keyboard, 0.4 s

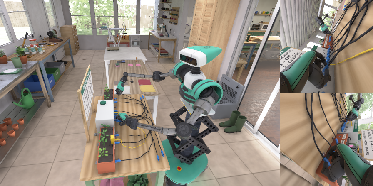R -217 818 1409, -59 81 4, 16 16 -97, 3, tips 18 34 106, 19 58 107, 7 45 63, -10 43 55, -22 42 51. L -146 818 967, -64 73 24, 13 41 -90, 3, tips 17 -34 106, 19 -58 108, 6 -46 62, -10 -43 56, -22 -42 51. Base. Camera 864, 1 49 87, 100 -3 0

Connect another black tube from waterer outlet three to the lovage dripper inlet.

R> a8 f12 s1 l2 x3 L> a6 f12 x3
